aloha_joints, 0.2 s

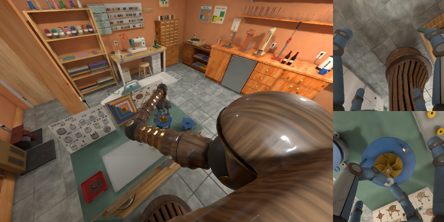R joints -25 62 87 84 -62 -90 -74, 702 -447 1010, -1 0 -100, 96 26 0, 16, tips 0 -17 163, 116 0 177, 0 18 162, -115 0 177. L joints 2 -48 51 121 35 -87 150, 49 563 867, 0 0 -100, 97 23 0, 195, tips 0 110 179, 110 0 179, 0 -110 179, -110 0 179. Torso joints 546. Base. Head -36 46. Camera 99 -47 1792, 56 -41 -72, -59 -81 0
[0.029, -0.842, 0.886, 2.120, 0.618, -1.510, 2.617, 1.00, 0.000, 0.110, 0.179, 0.110, 0.000, 0.179, 0.000, -0.110, 0.179, -0.110, 0.000, 0.179, -0.432, 1.076, 1.516, 1.471, -1.076, -1.574, -1.293, 0.08, 0.000, -0.017, 0.163, 0.116, 0.000, 0.177, 0.000, 0.018, 0.162, -0.115, 0.000, 0.177, 0.546, 0.000, 0.000, 0.000, -0.629, 0.800]

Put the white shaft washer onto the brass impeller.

[0.029, -0.842, 0.886, 2.120, 0.618, -1.510, 2.618, 1.00, 0.000, 0.110, 0.179, 0.110, 0.000, 0.179, 0.000, -0.110, 0.179, -0.110, 0.000, 0.179, -0.431, 1.071, 1.519, 1.467, -1.069, -1.568, -1.291, 0.00, 0.000, -0.009, 0.157, 0.116, 0.000, 0.177, 0.000, 0.007, 0.154, -0.115, 0.000, 0.177, 0.545, 0.000, 0.000, 0.000, -0.629, 0.800]
